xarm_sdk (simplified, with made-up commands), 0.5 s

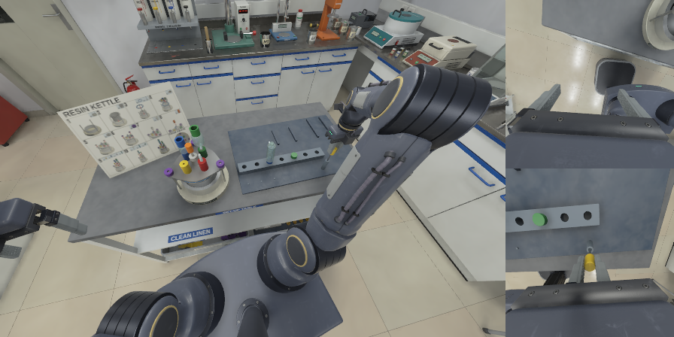R 338 -504 138, 0 0 -100, -13 -99 0, 18. L 271 339 286, 0 0 -100, 0 -100 0, 110. Base. Head -22 55. Camera 39 -28 658, 53 -21 -82, -37 -93 0
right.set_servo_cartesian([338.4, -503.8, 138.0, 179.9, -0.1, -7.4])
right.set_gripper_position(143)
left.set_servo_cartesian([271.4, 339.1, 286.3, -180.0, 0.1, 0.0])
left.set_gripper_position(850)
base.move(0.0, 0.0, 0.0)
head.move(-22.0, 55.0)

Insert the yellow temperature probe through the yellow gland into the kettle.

right.set_servo_cartesian([338.5, -501.5, 212.1, 179.9, -0.2, -7.4])
right.set_gripper_position(1)
left.set_servo_cartesian([270.9, 339.2, 286.4, -180.0, 0.1, 0.0])
base.move(0.1, 0.2, 0.0)
